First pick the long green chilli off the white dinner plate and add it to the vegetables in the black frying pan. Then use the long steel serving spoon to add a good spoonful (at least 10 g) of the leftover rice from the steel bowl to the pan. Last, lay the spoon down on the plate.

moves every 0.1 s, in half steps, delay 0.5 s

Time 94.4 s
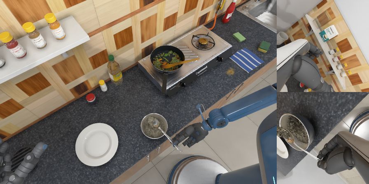C559 R536758315419507442491597524000t522556676i533575679m509574677r486562579l469560572e680668363 L408612277516500599597481485136t521515675i530352677m506351678r482350673l460353646e513670172

hold
hold
R502498499
hold
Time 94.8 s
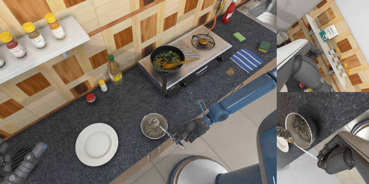C559 R540756318426506433484595526000t522556676i533575679m509574677r486562579l469560572e675661381 L408612277515500599597481485136t521515675i530352677m506351678r482350673l460353646e513670172

hold
hold
hold
hold
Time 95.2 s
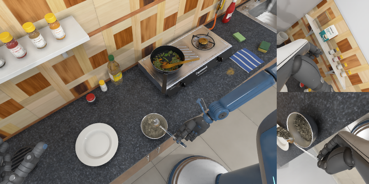C559 R540755319428506431482595527000t522556676i533575679m509574677r486562579l469560572e673659385 L408612277516500599597481485136t521515675i530352677m506351678r482350673l460353646e513670172

Rt501524490m499495497
Re506506487
hold
Re507506483
hold
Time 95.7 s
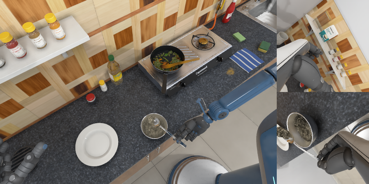C559 R540755319428506431482595527000t522556676i533575679m509574677r486562579l469560572e673659385 L408612277515500599597481485136t521515675i530352677m506351678r482350673l460353646e513670172

Re510508480
Re513510475
Re512510472
hold
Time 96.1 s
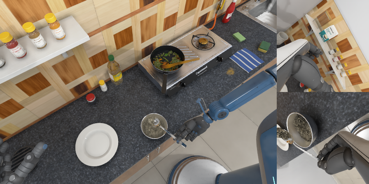C559 R540755319428506431482595527000t521557676i533575679m508574677r486562579l469560572e674660384 L408612277516500599597481485136t521515675i530352677m506351678r482350673l460353646e513670172

Re512510470
Re517512459
Re515512459
Re513512458
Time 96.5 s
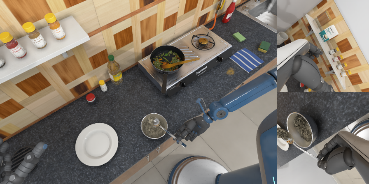C559 R540755319428506431482595526000t521557676i533575679m508574677r486562579l469560572e676661380 L408612277516500599597481485136t521515675i530352677m506351678r482350673l460353646e513670172

R502500501501502502500e515514452
Re516514448
Re515514446
R501498498e514516440
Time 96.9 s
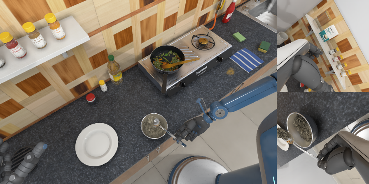C559 R540755319428506431482595526000t521557676i533575679m508574677r486562579l469560572e679662374 L408612277516500599597481485136t521515675i530352677m506351678r482350673l460353646e513670172

Re511516437
Re509516434
Rt501523491m500495498e508516432
Re504516431
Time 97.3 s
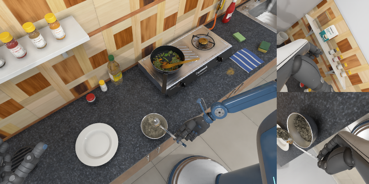C559 R540755319428505431482595527000t521557676i533575679m508574677r486562579l469560572e683665362 L408612277516500599597481485136t521515675i530352677m506351678r482350673l460353646e513670172

Re502516430
R503488503e504508454
R505472512502500501500e508496486
R509454521
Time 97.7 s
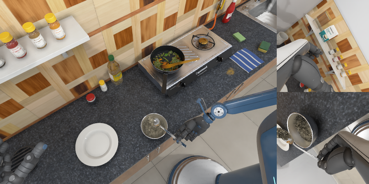C559 R540755319428505431482595527000t521557676i533575679m508574677r486562579l469560572e686667352 L408612277516500599597481485136t521515675i530352677m506351678r482350673l460353646e513670172

R511442528500498500500
R512430532
R511422536499498502500
R514422541499496504500
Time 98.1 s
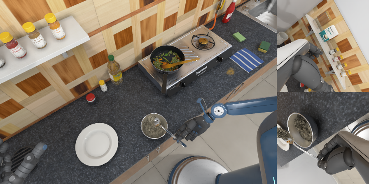C559 R540753319428506431482595527000t521557676i533575679m508574678r486562579l469560572e687669339 L408612276516500599597481485136t521515675i530352677m506351678r482350673l460353646e513670173

R516422548499496504500
R518426557
R520430563499496502500
R522438572e514460549
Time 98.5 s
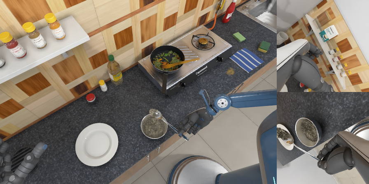C559 R543738327428507431483595527000t521557676i533575679m508574678r486562579l469560572e694661344 L408612277516500599597481485136t521515675i530352677m506351678r482350673l460353646e513670173

R526448582497496503500e510468534
R529458591497496503500e507470535
R530466597e500478529
R529476601499498502500e494512492
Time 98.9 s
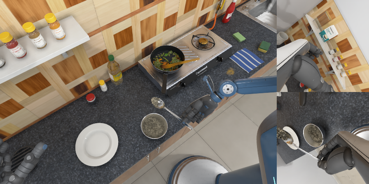C559 R547722339430508429483595527000t521557676i533575679m508574678r486562579l469560572e699651355 L408612277516500599597481485136t521515675i530352677m506351678r482350673l460353646e513670173

R531480601498498501500e484538473
R529482601498498501500e474550474
R528482603500498500500e473536501
R528484603500498500500e474512534
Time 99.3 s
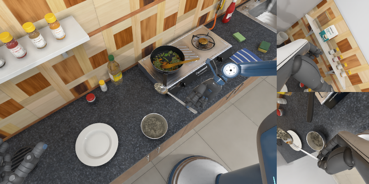C559 R552714355432507427483595526000t521557676i533575679m508574678r486562579l469560572e701645361 L408612277516500599597481485136t521515675i530352677m506351678r482350673l460353646e513670173

R526488604498498499500e477496556
R525488606499498498500e475490564
R525488606501498496500e474488567
R523490606502498494500e471486569
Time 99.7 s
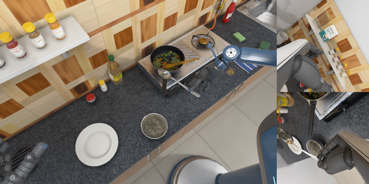C559 R558710378433507426483595525000t521557676i533575679m508574678r486562579l469560572e699649358 L408612277515500599597481485136t521515675i530352677m506351678r482350673l460353646e513670172

R522490603502498494500
R519490605500500494500
R519492605500500492500
R520494603506498487500
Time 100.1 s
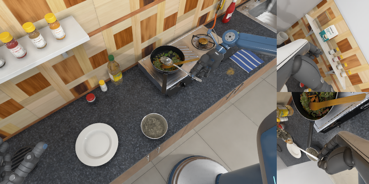C559 R564708401435509425486596523000t521557676i533575679m508574678r486562579l469560572e695649368 L408612277516500599597481485136t521515675i530352677m506351678r482350673l460353646e513670172

R518492600511498482500
R513492576515496477500e468472558
R507494541519494474500e475492533
R504494518524494471500e482506514
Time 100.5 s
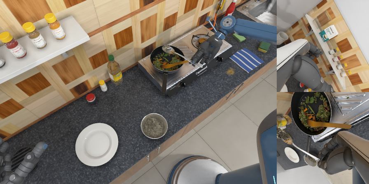C559 R569706427436512424492597523000t521557676i533575679m508574678r486562579l469560572e687644386 L408612277515500599597481485136t521515675i530352677m506351678r482350673l460353646e513670172

R502494507524496471500e489490518
R501494504526494472500e488490520
R503498505526492472500t500522491e483496518
R500500506526490474500e482492522
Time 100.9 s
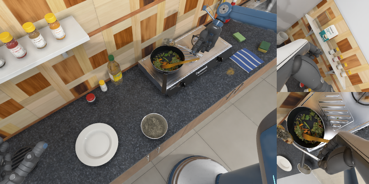C559 R572707444442529424507595532000t521557676i533575679m508574678r486562579l469560572e681639397 L408612277515500599597481485136t521515675i530352677m506351678r482350673l460353646e513670172

R498500506527488476500e479502517
R498500506529488479500e481502516
R499500504529490479500
R499500502529488479500e484478527
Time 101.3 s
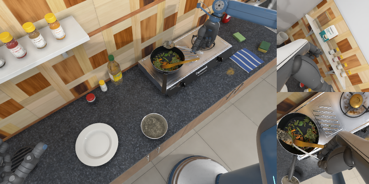C559 R573707445453552428523585547000t521557676i533575679m508575678r486562579l469560572e680637399 L408612276515500599597481485136t521515675i530352677m506351678r482350673l460353646e513670172

R499502502529488479500e479500517
R499500504529488479500e477504517
R499498502529486479500
R499496502528484481500
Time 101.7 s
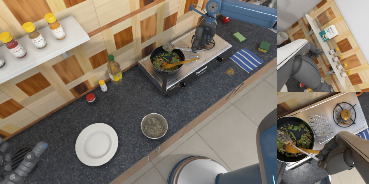C559 R574709448470572438532569565000t521557676i533575679m508575678r486562579l469560572e677637401 L408612277516500599597481485136t521515675i530352677m506351678r482350673l460353646e513670172

R499496502530484481500
R499496502530486481500
R498496501527484483500
R498496499527484483500t501521492m500493497
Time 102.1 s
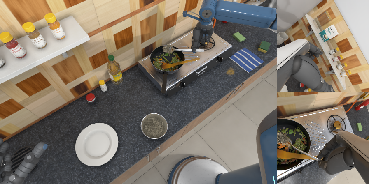C559 R575711451491589455535545582000t521557676i533574678m508575678r486562579l469560572e674634406 L408612277515500599597481485136t521515675i530352677m506351678r482350673l460353646e513670172

R500496500527484483500
R500496500527484483500e470498519
R500496500529484483500m499492496
R499494498529484483500
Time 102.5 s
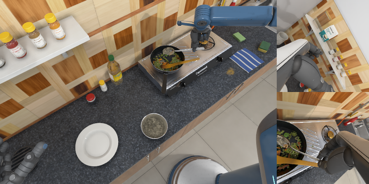C559 R575711453509597475529521593000t520557676i533574678m508576678r486562579l469560572e671627412 L408612277516500599597481485136t521515675i530352677m506351678r482350673l460353646e513670172

R497492497529482483500
R497494497527482484500
R499494498525484486500
R499494498522486487500
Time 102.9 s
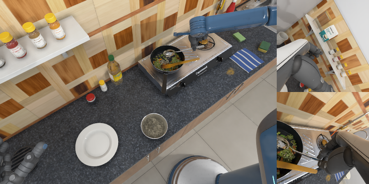C559 R575711455522597495521500598000t520557676i533574678m509576678r486562579l469560572e667625416 L408612277515500599597481485136t521515675i530352677m506351678r482350673l460353646e513670172

R499494498519488491500
R501496496514490493500
R501496496510494494500
R501496496505496497500t503521492m500490495e476490512
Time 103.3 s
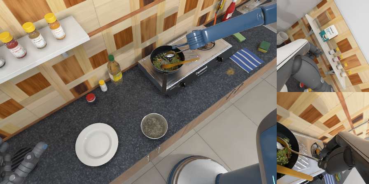C559 R575709456534591522504475597000t520557676i533573678m508576678r486562579l469560572e659618423 L408612277515500599597481485136t521515675i530352677m506351678r482350673l460353646e513670172

hold
hold
hold
hold
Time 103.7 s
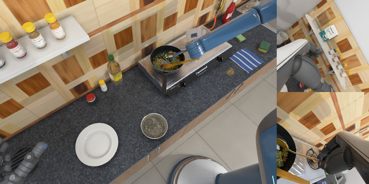C559 R575709457538586535495464593000t520557676i533573678m508577678r486562579l469560572e653616427 L408612277516500599597481485136t521515675i530352677m506351678r482350673l460353646e513670172

hold
R505496497
R505496497500500500500
R503496497
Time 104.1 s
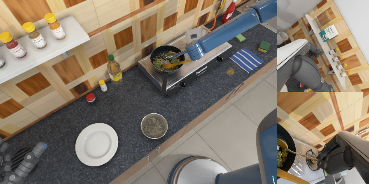C559 R575709457538585536494463593000t520557676i533573678m509577678r486562579l469560572e652614427 L408612277515500599597481485136t521515675i530352677m506351678r482350673l460353646e513670172

hold
hold
R505494497495502505500
R506492500487506509500
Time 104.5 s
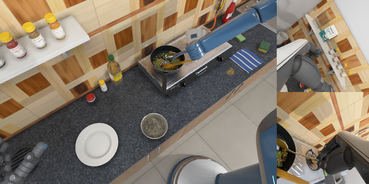C559 R575709457538585536494464593000t520557676i533573678m509577678r486562579l469560572e652614427 L408612277516500599597481485136t521515675i530352677m506351678r482350673l460353646e513670172

R510490501482510514500t504521492m499489494
R514486502479514517500e555540459
R515486504474516520500e560556446
R515486504473516522500e549550449
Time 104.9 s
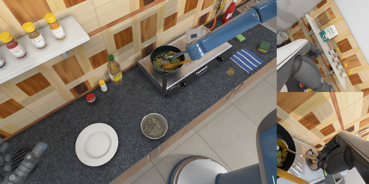C559 R575709457538586534495465594000t520557676i533573678m509577678r486562579l469560572e654615427 L408612277516500599597481485136t521515675i530352677m506351678r482350673l460353646e513670172

R514488504473516522500
R514488504473514522500
R512488501474514520500
R511488497474516520500
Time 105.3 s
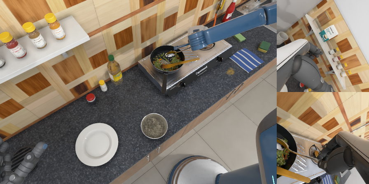C559 R577707457530594515508482598000t520557676i533573678m509576678r486562579l469560572e666622418 L408612277516500599597481485136t521515675i530352677m506351678r482350673l460353646e513670172

R509486484474518520500
R504482468472518519500e509530475
R498478454472516519500e504530476
R495478443472516519500e503534474
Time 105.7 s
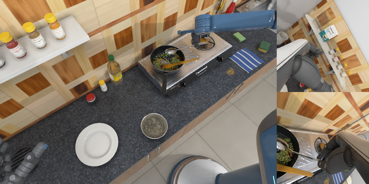C559 R578706457515598492520505598000t520557676i533573678m509576678r486562579l469560572e674630408 L408612277516500599597481485136t521515675i530352677m506351678r482350673l460353646e513670172

R492478436472516519500e502524478
R491478433470516519500e505518481
R491478433470518519500e502526476
R491482427470518519500e499538466
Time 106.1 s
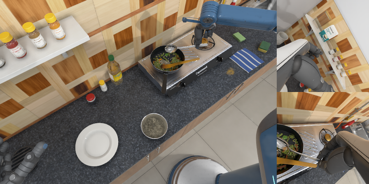C559 R578703451500596473530526592000t521557676i533573678m509576678r486562579l469560572e677635403 L408612277516500599597481485136t521515675i530352677m506351678r482350673l460353646e513670172

R487482418468516518500e498544460
R485484411468516518500e501540459
R481488402470516519500e509530459
R479492395473516517500e509534453
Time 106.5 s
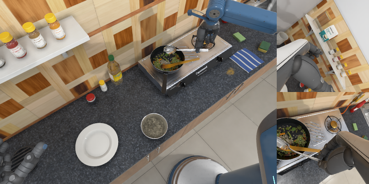C559 R575698437482587455535549580000t521557676i533573678m509576677r486562579l469560572e679641397 L408612277516500599597481485136t521515675i530352677m506351678r482350673l460353646e513670172

R478494390473516516500e502542445
R476496390475514514500e510522455
R474498389478512513500e520502466
R476500390478512511500e515512459
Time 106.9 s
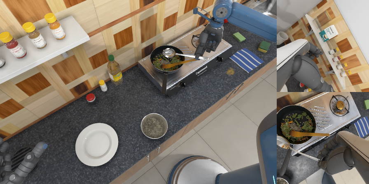C559 R570694416462570440537571560000t521557676i533573678m509575677r486562579l469560572e682651384 L408612277516500599597481485136t521515675i530352677m506351678r482350673l460353646e513670172

R476500390480512511500e505530443
R474502389480512511500e499536435
R472504389481512509500e495536434
R472506389481512507500e491536433
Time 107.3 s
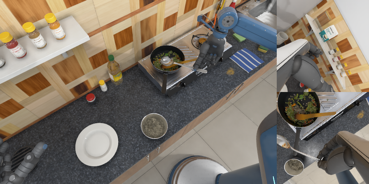C559 R564693395449557435535582544000t521557676i533573678m508575677r486562579l469560572e684656375 L408612277516500599597481485136t521515675i530352677m506351678r482350673l460353646e513670172

R471510393482510505500e489534435
R470514395482510504500
R469518399483512502500
R469520400484510500500e481530447
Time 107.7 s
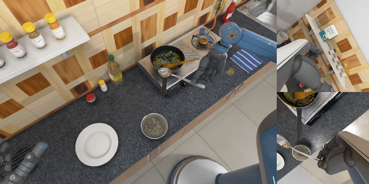C559 R557693372439543434533590528000t521557676i533574678m508575677r486562579l469560572e687661363 L408612277516500599597481485136t521515675i530352677m506351678r482350673l460353646e513670172

R468524402484510498500e491512481
R468526404483510495500t504522492m499492496e489512487
R471526409485508496500e487512494
R473524416485508494500e484512504
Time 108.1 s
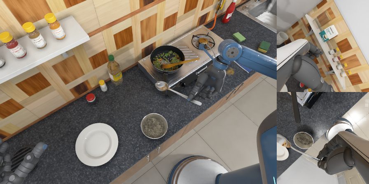C559 R549695347430531435531594511000t521557676i533574678m508575677r486562579l469560572e685670343 L408612277516500599597481485136t521515675i530352677m506351678r482350673l460353646e513670172

R480518435489506495500e484512498
R489512456493504496500
R498506477
hold
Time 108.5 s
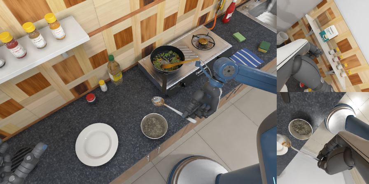C559 R542700330426525437533594498000t521557676i533574678m508575677r486562579l469560572e684672338 L408612277515500599597481485136t521515675i530352677m506351678r482350673l460353646e513670172

R502500499
hold
hold
hold
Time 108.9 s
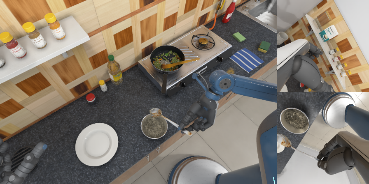C559 R537704317424523439536593489000t521557676i533574678m508575677r486562579l469560572e681674335 L408612276516500599597481485136t521515675i530352677m506351678r482350673l460353646e513670172

hold
R504500501
hold
hold
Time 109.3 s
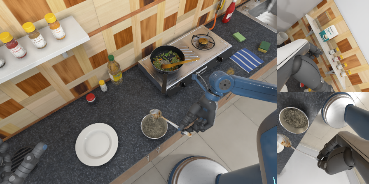C559 R537704317424523439536593490000t521557676i533574678m508575677r486562579l469560572e681675335 L408612277515500599597481485136t521515675i530352677m506351678r482350673l460353646e513670172

hold
hold
hold
hold
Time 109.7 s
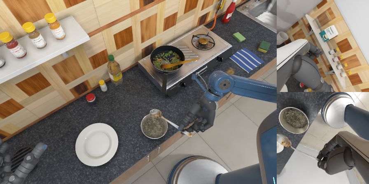C559 R537704317424523439536593490000t521557676i533574678m508575677r486562579l469560572e681674335 L408612276515500599597481485136t521515675i530352677m506351678r482350673l460353646e513670172

hold
hold
hold
hold
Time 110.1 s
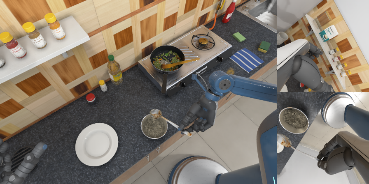C559 R537704317424523439536593490000t521557676i533574678m508575677r486562579l469560572e681674335 L408612277516500599597481485136t521515675i530352677m506351678r482350673l460353646e513670172

hold
hold
hold
hold
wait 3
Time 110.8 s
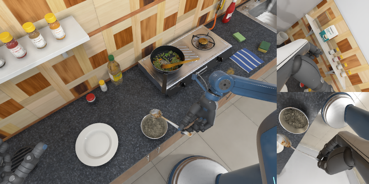C559 R537704317424523439536593490000t521557676i533574678m508575677r486562579l469560572e681674335 L408612277516500599597481485136t521515675i530352677m506351678r482350673l460353646e513670172

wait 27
R498502499495502497500
R494506500488504492500
R490512499480506488500e474516526
R487516501475508485500e469518529
R485518502472510482500e463524515
R483520502470510481500e465520522
R484520500470510481500e465518524
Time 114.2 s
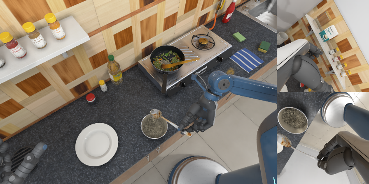C559 R536705317424522439539591485000t521557676i533574678m508575677r486562579l469560572e679676336 L408612276515500599597481485136t521515675i530352677m506351678r482350673l460353646e513670172

R485520500472510480500
R485520502472510480500
R482520505472510482500
R481522509472510482500
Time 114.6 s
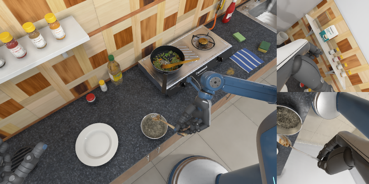C559 R533708318422520440547581466000t521557676i533574678m508575677r486562579l469560572e675679339 L408612277515500599597481485136t521515675i530352677m506351678r482350673l460353646e513670172

R478522511474510483500t503521492i496482492
R480522513476508483500
R481524516477508485500
R485530517484506490500
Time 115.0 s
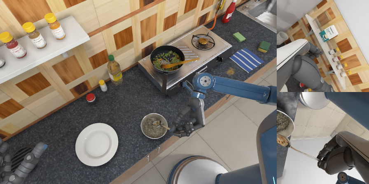C559 R528714318420519443555561443000t521557676i533574678m508575677r486562579l469560572e666684341 L408612277515500599597481485136t521515675i530352677m506351678r482350673l460353646e513670172

R490534516491502494500
R491528516
R491520516
R491516516
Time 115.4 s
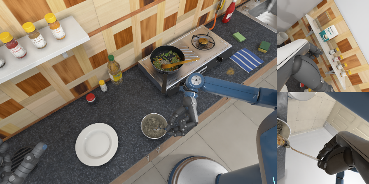C559 R524718321419519444558543431000t521556676i534573678m508575678r486562579l469560572e661687341 L408612277515500599597481485136t521515675i530352677m506351678r482350673l460353646e513670172

R491516516502502501500
R494516515504502501500
R495518511507500504500
R502518499512500508500
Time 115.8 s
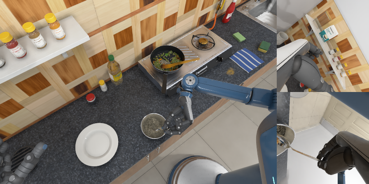C559 R521725325419518444558536427000t521556676i534573678m508575678r486562579l469560572e654689343 L408612277515500599597481485136t521515675i530352677m506351678r482350673l460353646e513670172

R510516486516500509500
R516514479518502509500
R516516478518502511500e529488491
R516518479520500512500e532482513
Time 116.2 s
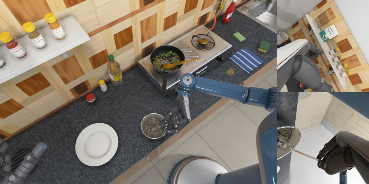C559 R519730328419518445558539428000t521556676i534573678m508575678r486562579l469560572e652690344 L408612277515500599597481485136t521515675i530352677m506351678r482350673l460353646e513670172

R515518483520500512500e529484508
R512520485518500511500
R512520485518500511500
R513520483518502509500
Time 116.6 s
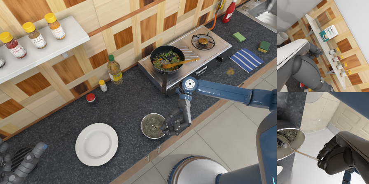C559 R521734325417519447554552433000t521556676i534573678m508575678r486562579l469560572e658688341 L408612277516500599597481485136t521515675i530352677m506351678r482350673l460353646e513670172

R512522485518502509500e523488498
R512522487518500511500e523484521
R511524489518500511500e520486512
R509524490518502511500
